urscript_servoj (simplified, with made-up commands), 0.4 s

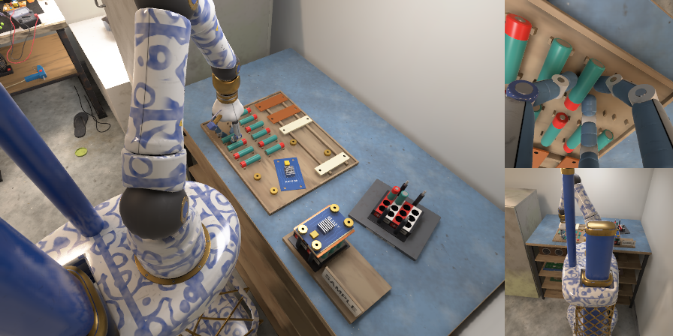R joints -46 36 -9 112 10 33 -55, 391 270 873, 0 0 -100, 7 100 0, 20, tips 0 -23 147, 11 8 147, -14 9 146. Torso joints 567. Base. Camera 16 -317 1597, 38 48 -79, 79 -61 2
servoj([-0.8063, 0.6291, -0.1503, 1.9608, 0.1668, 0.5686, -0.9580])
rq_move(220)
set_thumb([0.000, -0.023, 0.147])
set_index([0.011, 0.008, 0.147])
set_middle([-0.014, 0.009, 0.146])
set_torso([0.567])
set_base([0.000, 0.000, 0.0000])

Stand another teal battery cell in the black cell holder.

servoj([-0.8146, 0.5589, -0.1594, 1.9504, 0.1478, 0.6559, -0.9406])
rq_move(247)
set_thumb([0.000, -0.020, 0.146])
set_index([0.010, 0.005, 0.146])
set_middle([-0.014, 0.008, 0.146])
set_base([0.000, 0.000, -0.0001])
